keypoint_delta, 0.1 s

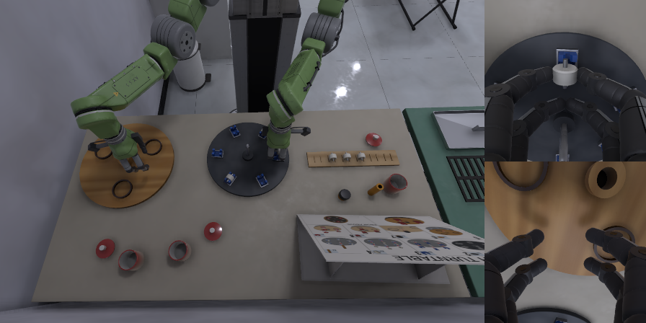R -362 690 341, 0 100 0, -28 0 96, 43, tips 18 -30 147, 18 30 147, -18 29 146, -18 -30 146. L 91 708 378, 0 100 1, -6 1 -100, 21, tips 18 18 147, 18 -19 146, -18 -6 143, -18 8 143. Base. Camera 774, -3 90 43, 100 3 0

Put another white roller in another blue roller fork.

R500500500502499496499499504t500500500i500500500r500500500 L498499500500500514499501484t500493498i500510497m500498500r500502500 B500500500
